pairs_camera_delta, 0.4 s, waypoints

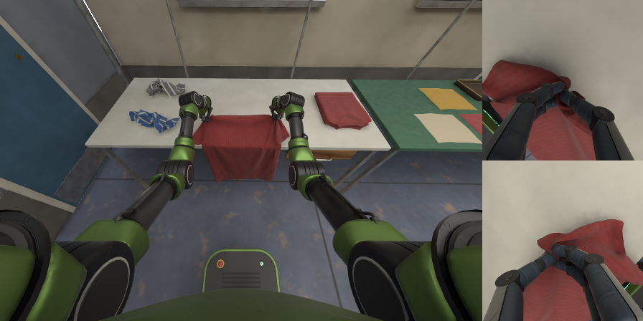R 200 -253 939, 4 28 96, 53 81 -26, 0, tips 0 -18 142, 12 -7 142, -12 -7 143. L -196 -254 939, -5 28 96, 53 -81 26, 0, tips 0 4 144, 12 -6 149, -12 -11 144. Base. Head 0 55. Camera 1503, 0 -57 -82

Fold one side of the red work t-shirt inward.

R: position x=+0 y=+0 z=+2 thumb thumb_x=+0 thumb_y=+23 thumb_z=-11 index index_x=+0 index_y=-16 index_z=-10 middle middle_x=+0 middle_y=-17 middle_z=-11 | L: position x=+0 y=+0 z=+2 thumb thumb_x=+0 thumb_y=-12 thumb_z=-6 index index_x=+0 index_y=+18 index_z=-9 middle middle_x=+0 middle_y=+3 middle_z=-1 | base forward=+39 left=-2 turn_left=+0.0 | head pan=+0.0 tilt=-0.2
